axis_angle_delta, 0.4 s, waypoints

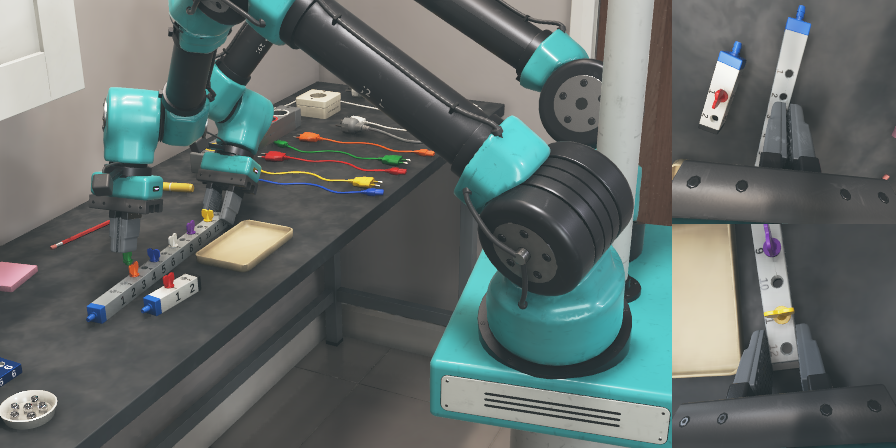R 638 -233 24, 5 62 -78, 100 -9 0, 25. L 665 38 86, 1 31 -95, 100 -2 0, 2. Camera -85 1251 714, 30 -87 -40, -95 -31 -3

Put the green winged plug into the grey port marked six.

right position: 0.0 0.0 -0.1; rotation: 0.97 0.23 -0.09 0.2; gripper: 0.0
left position: -0.4 -7.1 0.0; rotation: 0.01 0.00 -1.00 16.2; gripper: 0.0
